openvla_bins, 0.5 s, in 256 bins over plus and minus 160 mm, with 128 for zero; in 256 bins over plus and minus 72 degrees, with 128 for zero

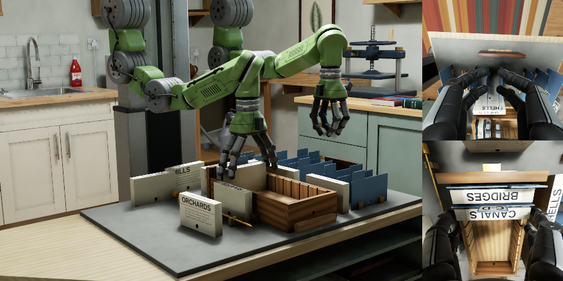R 98 70 1428, 4 98 19, 82 -14 56, 126, tips 18 -76 146, 18 75 146, -18 70 148, -18 -70 148. L 338 -28 1593, 2 98 19, 58 14 -80, 15, tips 18 16 146, 18 -15 146, -18 -16 147, -18 15 147. Base. Camera 446, -3 -98 -19

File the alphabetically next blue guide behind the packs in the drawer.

128 107 124 128 128 128 255 128 129 128 128 128 128 128 129 128 128 127 128 128 128 128 128 128 128 31 128 128 128 128 128 128 128 128 128 128 128 128 128 128 128
